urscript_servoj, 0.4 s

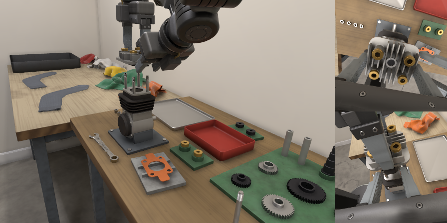R joints 98 42 -112 114 -20 18 -104, 480 -68 226, -5 82 -57, 100 6 0, 36. L joints 123 -3 -116 98 -58 28 15, 476 -5 251, 0 1 -100, 6 -100 -1, 86. Torso joints 767. Base. Camera 235 -590 339, 47 80 -37, 87 -49 3
servoj([1.7163, 0.7409, -1.9554, 1.9911, -0.3523, 0.3173, -1.8219]) # right
rq_move(172) # right
servoj([2.1395, -0.0606, -2.0315, 1.7089, -1.0095, 0.4966, 0.2663]) # left
rq_move(55) # left
set_torso([0.767])
set_base([0.000, 0.000, 0.0000])

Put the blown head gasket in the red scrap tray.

servoj([1.7114, 0.7225, -1.9479, 1.9915, -0.3505, 0.2995, -1.8112]) # right
servoj([2.1414, -0.0599, -2.0301, 1.7099, -1.0100, 0.4979, 0.2670]) # left
rq_move(78) # left
set_base([0.000, 0.000, 0.0002])
